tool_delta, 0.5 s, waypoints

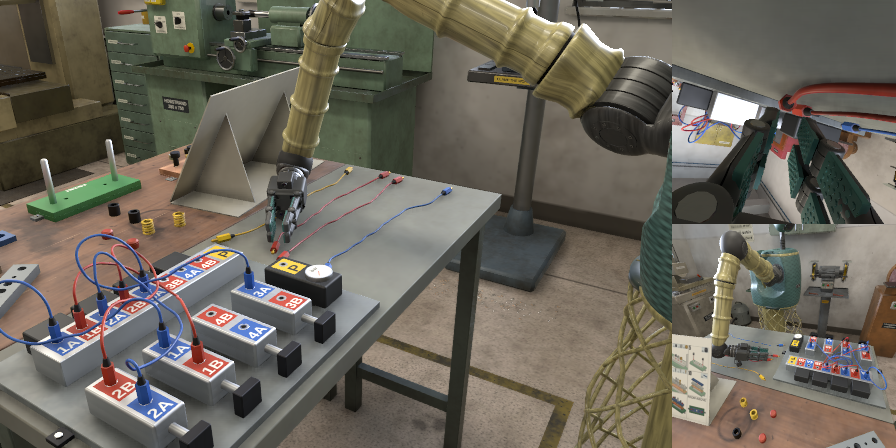R -122 505 1072, -9 28 -96, 100 1 -9, 22. Camera 548, 0 42 91, 100 1 0

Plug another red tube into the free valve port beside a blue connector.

R509500504500500500478
